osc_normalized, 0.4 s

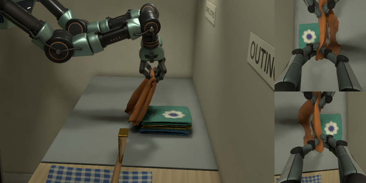R 639 -54 229, 9 35 -93, 100 -1 9, 3, tips 0 -11 146, 12 7 148, -12 13 146. L 638 55 231, 9 -36 -93, -99 1 -10, 3, tips 0 7 146, 12 -9 148, -12 -16 146. Base. Camera 629 -1377 628, -4 94 -33, 100 4 2

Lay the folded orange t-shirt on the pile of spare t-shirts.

[-0.013, -0.003, 0.008, 0.000, 0.000, 0.000, 1.00, 0.000, 0.000, 0.000, 0.000, 0.000, 0.000, 0.000, 0.000, 0.000, -0.013, -0.003, 0.008, 0.000, 0.000, 0.000, 1.00, 0.000, 0.000, 0.000, 0.000, 0.000, 0.000, 0.000, 0.000, 0.000, 0.116, 0.000, 0.000]
